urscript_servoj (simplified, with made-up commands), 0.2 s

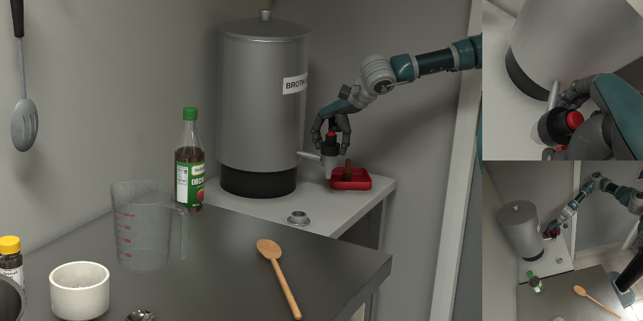R joints 79 82 -95 111 -130 54 -118, 509 -381 144, -1 0 -100, 96 -30 -1, 50, tips 15 14 124, 24 79 125, 6 79 125, -10 40 61, -21 39 55. Torso joints 787. Base. Camera -52 1382 776, 39 -85 -35, -91 -42 3
servoj([1.3747, 1.4250, -1.6532, 1.9347, -2.2762, 0.9469, -2.0622])
rq_move(121)
set_thumb([0.015, 0.014, 0.124])
set_index([0.024, 0.079, 0.125])
set_middle([0.006, 0.079, 0.125])
set_ring([-0.010, 0.040, 0.061])
set_little([-0.021, 0.039, 0.055])
set_torso([0.787])
set_base([0.000, 0.000, 0.0000])

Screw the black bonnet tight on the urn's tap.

servoj([1.3720, 1.4673, -1.6503, 1.8574, -1.9930, 0.7207, -2.6069])
rq_move(122)
set_ring([-0.010, 0.040, 0.063])
set_little([-0.021, 0.039, 0.057])
set_base([0.000, 0.000, 0.0004])
